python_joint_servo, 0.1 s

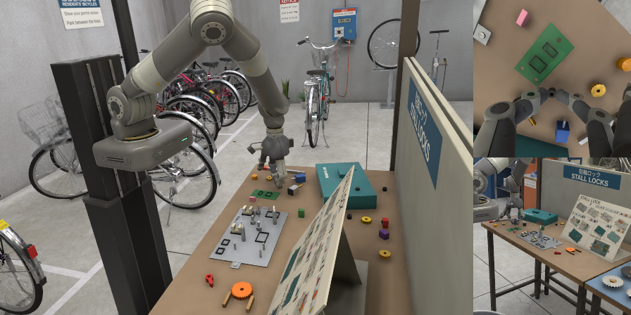R joints 5 53 50 121 -80 48 -53, 414 272 38, 0 0 -100, -66 75 0, 11, tips 0 -19 176, 30 119 162, 0 15 178, -30 119 162. Torso joints 852. Base. Camera 857 -758 599, -47 80 -38, 88 47 -10
arm.servo_j([0.090, 0.923, 0.870, 2.110, -1.391, 0.844, -0.926])
arm.gripper.move(0.011)
arm.move_thumb(0.000, -0.019, 0.176)
arm.move_index(0.030, 0.119, 0.162)
arm.move_middle(0.000, 0.015, 0.178)
arm.move_ring(-0.030, 0.119, 0.162)
torso.move(0.852)
base.move(0.000, 0.000, 0.000)

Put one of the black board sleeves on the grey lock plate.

arm.servo_j([0.229, 0.859, 0.910, 2.190, -1.373, 0.843, -1.005])
arm.gripper.move(0.000)
arm.move_thumb(0.000, -0.017, 0.175)
arm.move_index(0.030, 0.121, 0.160)
arm.move_middle(0.000, 0.013, 0.176)
arm.move_ring(-0.030, 0.120, 0.160)
torso.move(0.853)
